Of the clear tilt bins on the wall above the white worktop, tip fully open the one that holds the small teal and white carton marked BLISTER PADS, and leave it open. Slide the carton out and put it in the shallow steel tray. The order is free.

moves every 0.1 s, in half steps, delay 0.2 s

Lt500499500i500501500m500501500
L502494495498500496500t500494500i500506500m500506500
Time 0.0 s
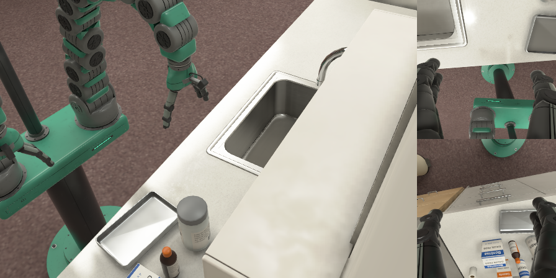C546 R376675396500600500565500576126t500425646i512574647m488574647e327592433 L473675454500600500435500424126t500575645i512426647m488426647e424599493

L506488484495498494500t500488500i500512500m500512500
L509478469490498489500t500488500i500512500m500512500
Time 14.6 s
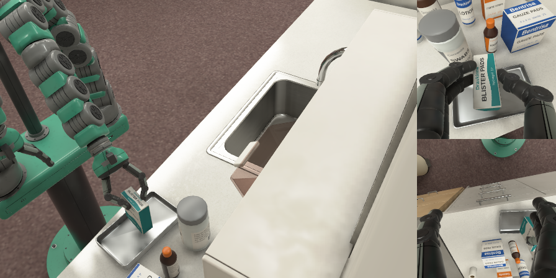C546 R376675395500600500565500576126t500425646i512574647m488574647e327592433 L440703397552563442420512441027t500522645i512478646m488477647e373619476

L496524500
L497520499499500498500t500489497i500509498m500512497
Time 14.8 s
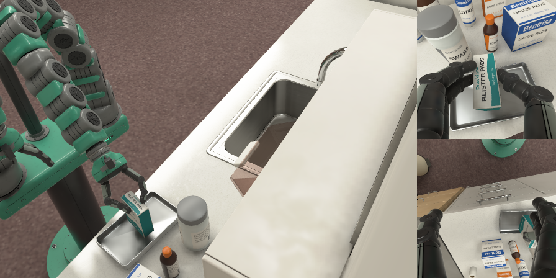C546 R376675396500600500565500576126t500425646i512574647m488574647e327592433 L440706396555560442421515441027t500522645i512478646m488477647e367624473

L500512500t500496499i500503499m500504499
L501506502t500501500i500499500m500499500
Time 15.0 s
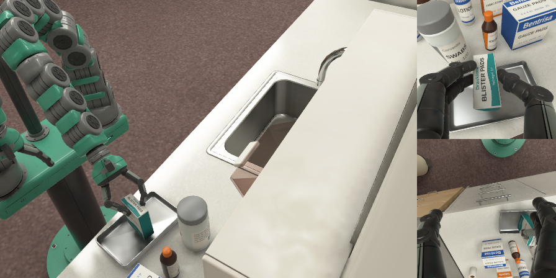C546 R376675396500600500565500576126t500425646i512574647m488574647e327592433 L439709396555559441421515441027t500522645i512478646m488477647e365627472

Lt500501500i500498500m500499500
Lt500502500i500498500m500499500
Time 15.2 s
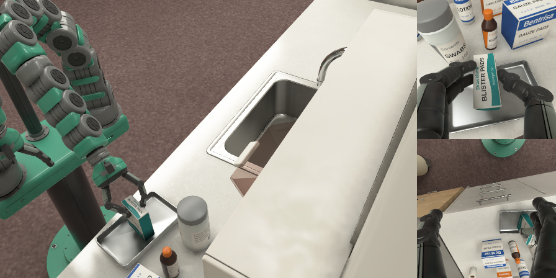C546 R376675396500600500565500576126t500425646i512574647m488574647e327592433 L439710396555559441421515441028t500523645i512478646m488476647e364628471

Lt500502500i500497500m500498500
Lt500506500i500494500m500495500
Lt500512500i500489500m500489499
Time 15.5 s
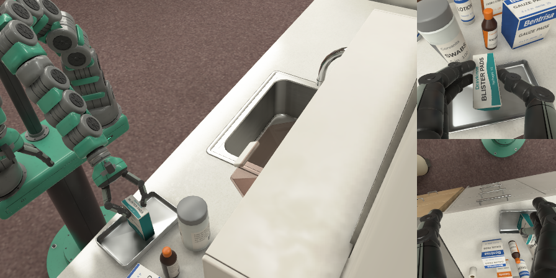C546 R376675396500600500565500576126t500425646i512574647m488574647e327592433 L439710396555559441421515441032t500524645i512476646m488475647e365628471

L500496500t500513500i500488500m500489499
L499490503t500509500
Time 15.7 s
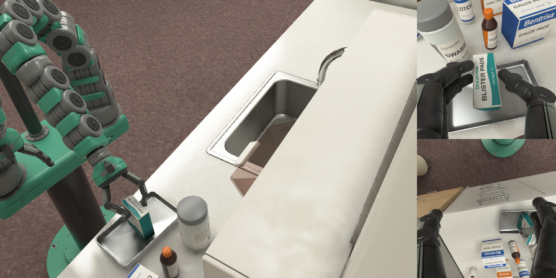C546 R376675396500600500565500576126t500425646i512574647m488574647e327592433 L439710396555559441421515441038t500527645i512473646m488472647e365628471

L496478506m500496500
L491464509
